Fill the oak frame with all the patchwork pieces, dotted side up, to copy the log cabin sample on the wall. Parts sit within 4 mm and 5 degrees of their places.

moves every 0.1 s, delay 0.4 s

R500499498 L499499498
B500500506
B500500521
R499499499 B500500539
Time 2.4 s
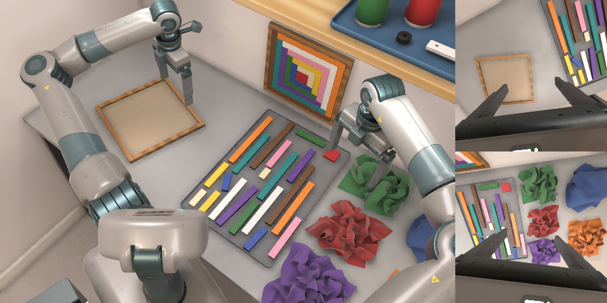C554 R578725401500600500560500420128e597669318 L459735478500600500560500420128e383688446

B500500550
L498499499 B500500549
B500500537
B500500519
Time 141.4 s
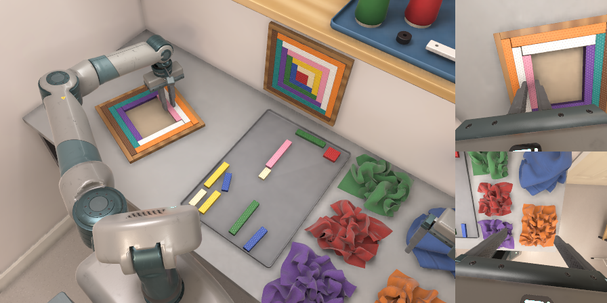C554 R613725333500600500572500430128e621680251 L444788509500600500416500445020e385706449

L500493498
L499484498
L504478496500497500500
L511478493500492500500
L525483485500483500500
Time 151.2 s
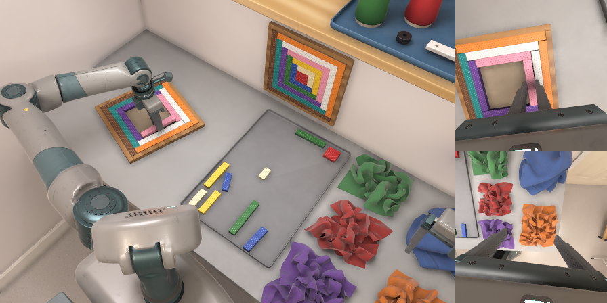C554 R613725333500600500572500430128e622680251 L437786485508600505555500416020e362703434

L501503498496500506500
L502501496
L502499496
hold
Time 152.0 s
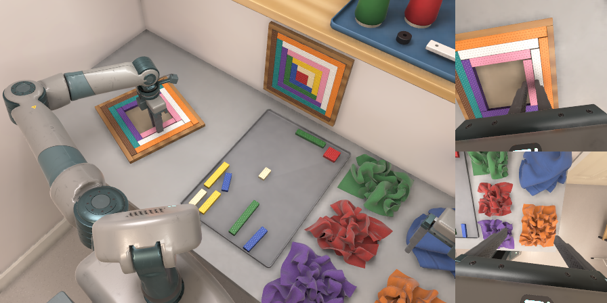C554 R613725333500600500572500430128e622680251 L437788484500600500555500416020e367704437

hold
hold
L500497499
L500489499
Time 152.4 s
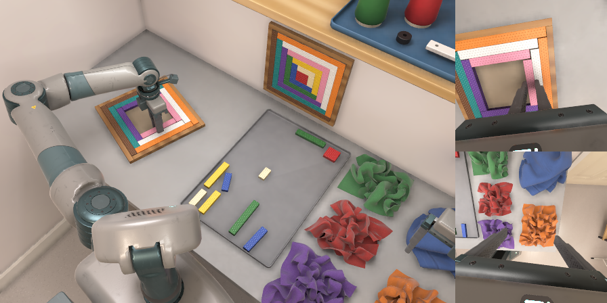C554 R613725333500600500572500430128e622680251 L437788484501600500555500416030e367704437

L501480498
L506477492500499500500
L513480483500498500500
L526486469500496500500
L537490456500495500500
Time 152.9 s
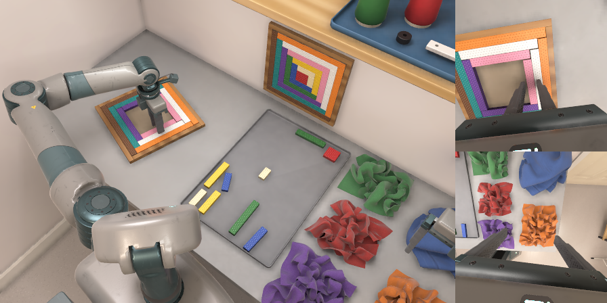C554 R613725333500600500572500430128e622680251 L437787484500600500555500416030e367704437

L545494446499494501500e519500515
L549495440499493500500e526500518
L551497438499493500500
L551498438500493500500
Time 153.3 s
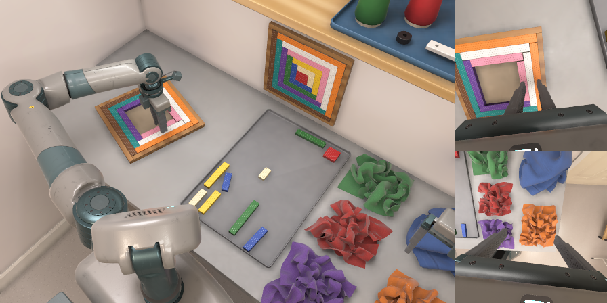C554 R613725333500600500572500430128e622680251 L443780478501600501557500418030e367703437

L551499438499493500500
L552499438499493500500
L552499437499493499500e560505526
L552499437499494499500
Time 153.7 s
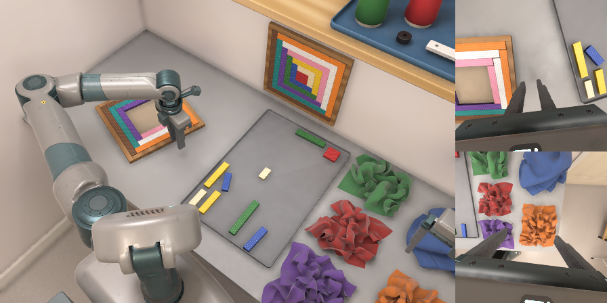C554 R613725333500600500572500430128e622680251 L457779461500600501563500422030e374703442

L551499438499494500500
L551499438499493500500
L551499438499493500500e588508514
L551500438500493499500e589508509
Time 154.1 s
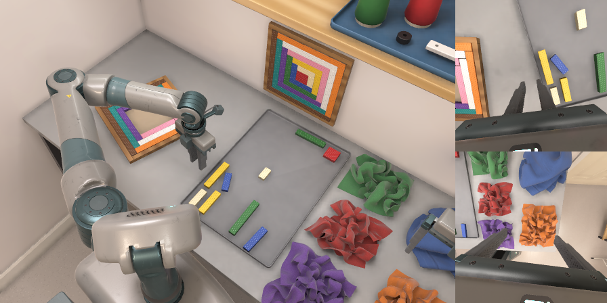C554 R613725333500600500572500430128e622680251 L477779437500600501570501428030e390706451

L547502442500494499500e587508502
L543505447499494499500
L533508459
L523509471499497500500
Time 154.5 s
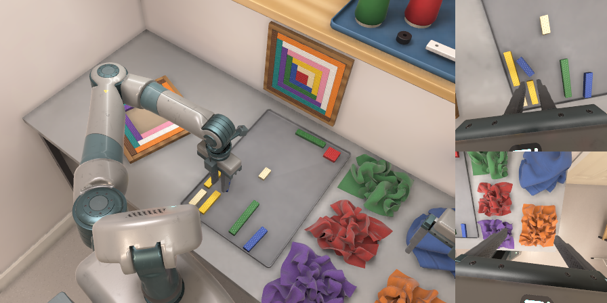C554 R613725333500600500572500430128e622680251 L494779417500600500575501434030e417708458

L512507484
hold
hold
hold
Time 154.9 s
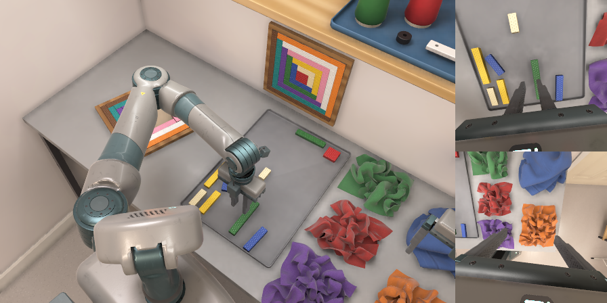C554 R613725332500600500572500430128e622680251 L508781400500600500579500439030e444711458

hold
hold
hold
L498500501
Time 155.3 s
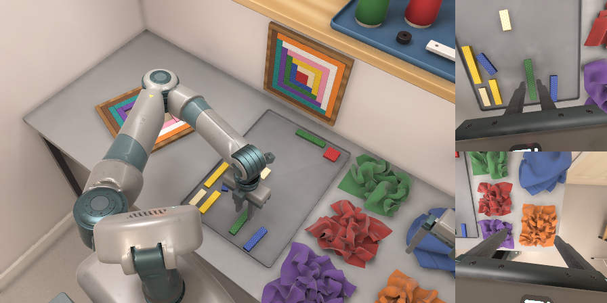C554 R613725332500600500572500430128e622680251 L511782397499600500580500440030e451713457

hold
hold
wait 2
L499508499
L499516499
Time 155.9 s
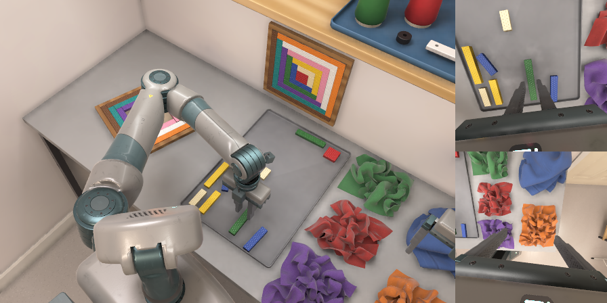C554 R613725332500600500572500430128e621680251 L510782398500600500580500439030e450713457

L499520499
L499516500
L499509500
hold
hold
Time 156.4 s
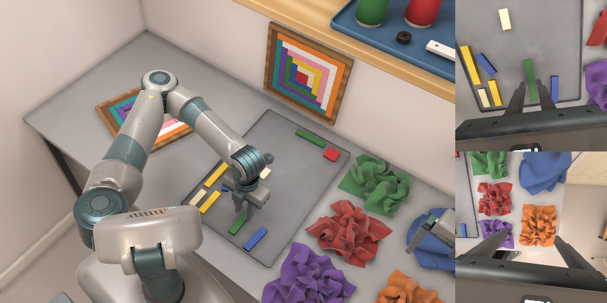C554 R613725332500600500572500430128e622680251 L510785398500600500580500439030e450715457

hold
L499500500500500499469
hold
hold
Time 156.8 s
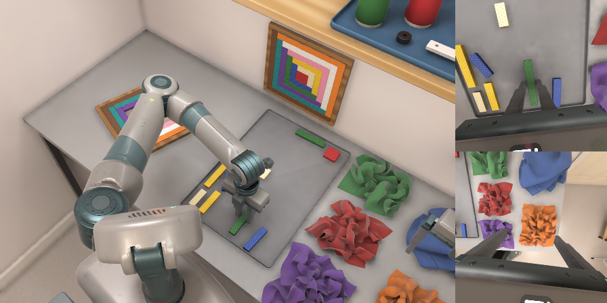C554 R613725332500600500572500430128e622680251 L510789398500600500580500439030e450718456

L499499500500500500500
L499497500
L499488500
L498477501500501500500
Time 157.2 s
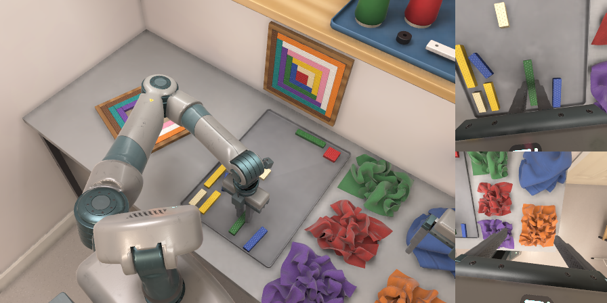C554 R613725332500600500572500430128e622680251 L510789398500600500580500439021e449718456

L492473506500505500500
L484476515501511500500
L470482529501519499500
L457487542501527499500e427482506
L446491553501531499500e407484501
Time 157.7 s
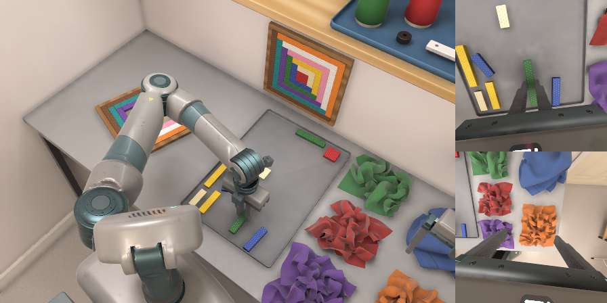C554 R613725332500600500572500430128e622680251 L510786398500600500579500439020e449716457

L441494558501533499500e399486493
L439497560501534499500e399490484
L440498560501534499500e403491477
L440499560501534499500e410492471
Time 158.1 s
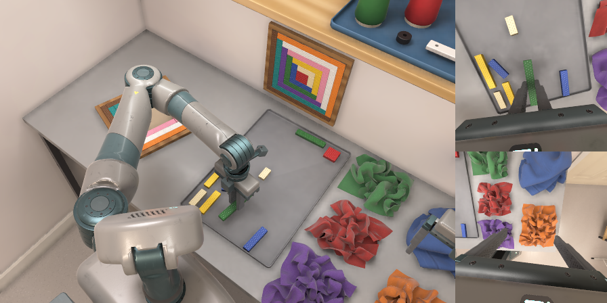C554 R613725332500600500572500430128e622680251 L505780404501600501570500428020e436710459

L440499559501534499500e417492467
L439499559501535498500e428493464
L439499559501535498500e437493464
L440499559501535498500
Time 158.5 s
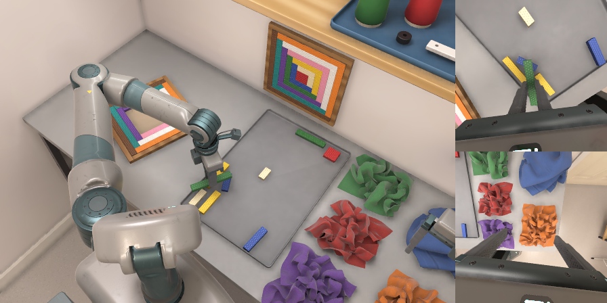C554 R613725333500600500572500430128e622680251 L483778426503600500533499406020e401706455

L440499559501534499500
L440500559501534499500
L440499559501534499500
L439499559501535499500
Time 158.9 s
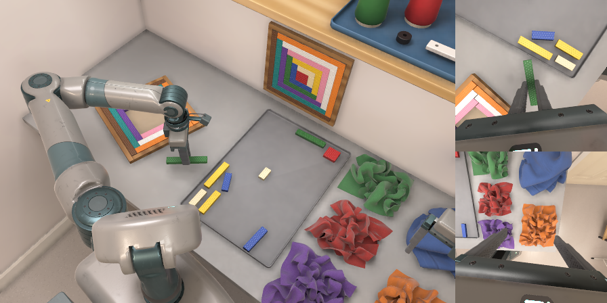C554 R613725333500600500572500430128e622680251 L462778446505600498494499400020e374703442

L440500558501534499500
L443503555500533499500
L449507550500530499500
L461510538500523500500
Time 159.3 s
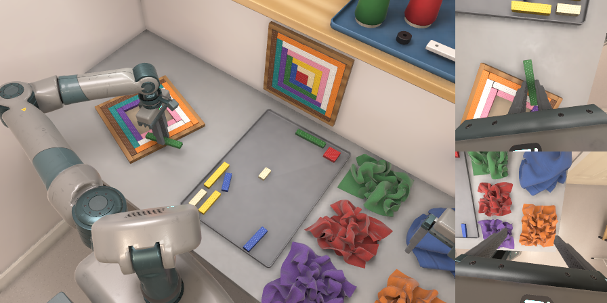C554 R613725333500600500572500430128e622680251 L442778466506600496456499410020e361702433

L473512527501516500500
L486508514
hold
L499500500
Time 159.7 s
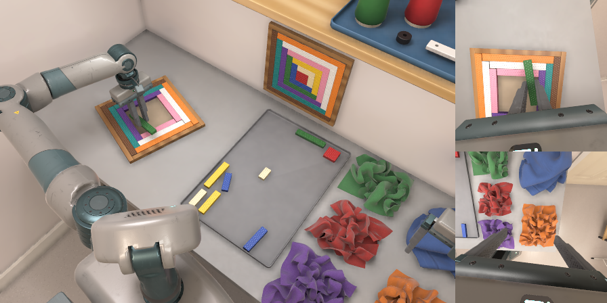C554 R613725333500600500572500430128e622680251 L422779485506599492425500434020e358701430

hold
hold
L501499499500501500500
hold
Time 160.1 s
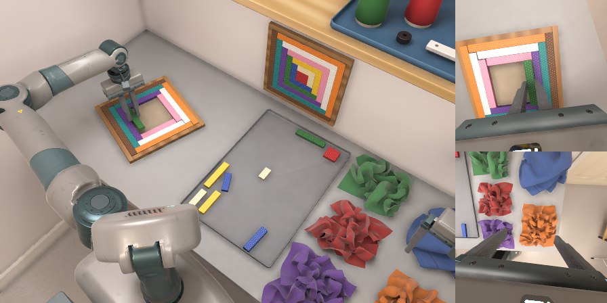C554 R613725333500600500572500430128e622680251 L415782493506600492417500444020e360702431

hold
L500498499
hold
hold
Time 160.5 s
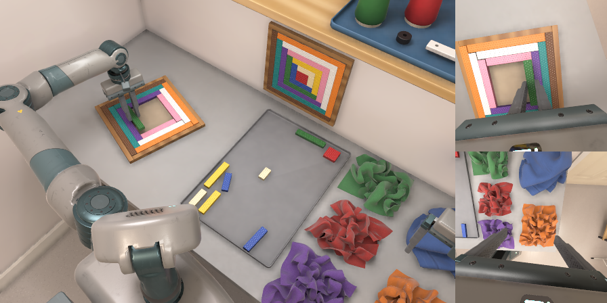C554 R613725333500600500572500430128e622680251 L415783493505600492416500445020e360702431

hold
hold
hold
hold
hold
hold
L501498498
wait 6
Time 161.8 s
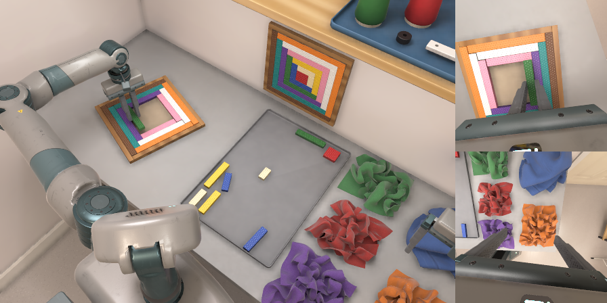C554 R613725333500600500572500430128e622680251 L416782492505600492416500445020e360702431

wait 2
L500506499
L500512500
L499512501
L499507502
L498502501502499501500
L499501500503499502500
L499502499505500504500
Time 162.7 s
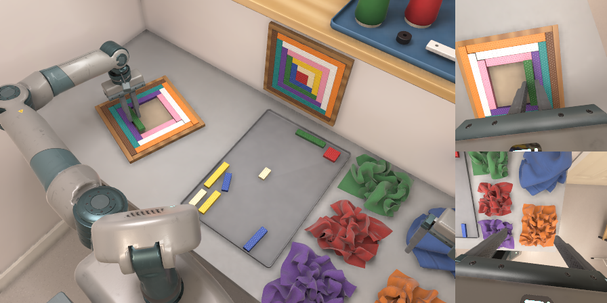C554 R613725333500600500572500430128e622680251 L416784492505600492416500445020e360702432

L500503498507500505500
L499502497506500504500
L498501496
hold
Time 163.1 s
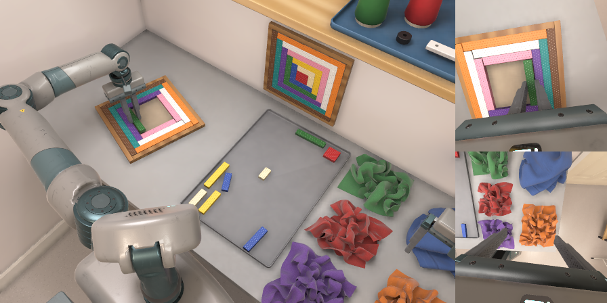C554 R613725333500600500572500430128e622680251 L415786493504600493417500445020e360702432

hold
hold
L499498499500500500510
hold
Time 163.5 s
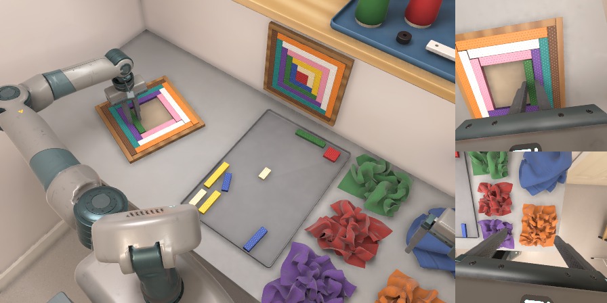C554 R613725333500600500572500430128e622680251 L415788493500600500417500445020e359702431

hold
L500499499
L501497499
L501489499
